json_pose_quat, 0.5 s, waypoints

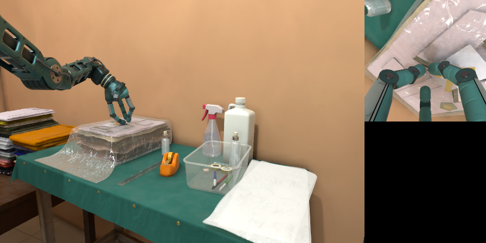R 680 134 138, 32 -9 -94, -28 94 -19, 23, tips 0 -8 153, 12 7 152, -32 19 153. Camera -76 -643 351, 81 54 -21, 55 -83 0
{"arm": {"position": [0.680, 0.134, 0.138], "rotation": [0.154, -0.155, 0.973, -0.071], "gripper": 0.023, "thumb": [0.000, -0.008, 0.153], "index": [0.012, 0.007, 0.152], "middle": [-0.032, 0.019, 0.153]}}

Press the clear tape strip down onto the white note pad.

{"arm": {"position": [0.683, 0.145, 0.138], "gripper": 0.024, "index": [0.013, 0.008, 0.152], "middle": [-0.032, 0.018, 0.153]}}
